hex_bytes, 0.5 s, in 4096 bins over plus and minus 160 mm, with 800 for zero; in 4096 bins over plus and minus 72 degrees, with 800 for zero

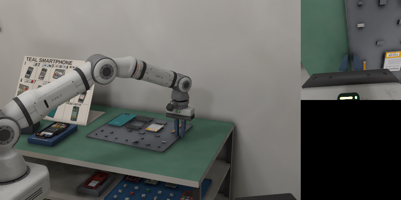R 119 719 1719, 0 100 0, -89 0 45, 16. Base. Camera 1539, 0 31 95, 100 1 0

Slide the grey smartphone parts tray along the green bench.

7FE801821800800800FFF800800800
